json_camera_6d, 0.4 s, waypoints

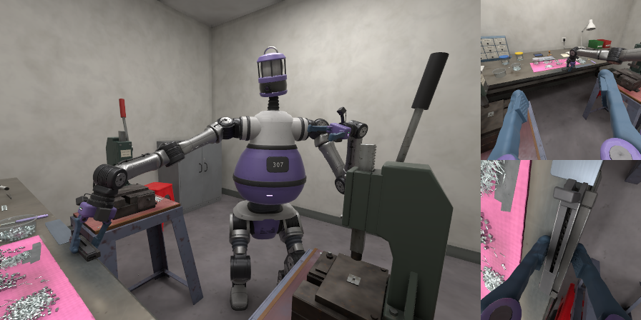R -449 250 619, -26 95 -17, 56 30 78, 30. L 316 -108 848, -90 12 -43, -44 -41 80, 100. Camera 1107, 1 -99 -16
{"right": {"position": [-0.449, 0.250, 0.619], "rotation": [-0.789, -0.104, 0.605, 0.557, 0.295, 0.777], "gripper": 0.030}, "left": {"position": [0.316, -0.108, 0.848], "rotation": [0.074, -0.905, -0.419, -0.437, -0.407, 0.802], "gripper": 0.100}}

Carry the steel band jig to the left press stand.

{"right": {"position": [-0.447, 0.236, 0.617], "rotation": [-0.789, -0.103, 0.605, 0.556, 0.298, 0.776], "gripper": 0.000}, "left": {"position": [0.316, -0.108, 0.848], "rotation": [0.073, -0.905, -0.419, -0.437, -0.407, 0.802], "gripper": 0.100}}
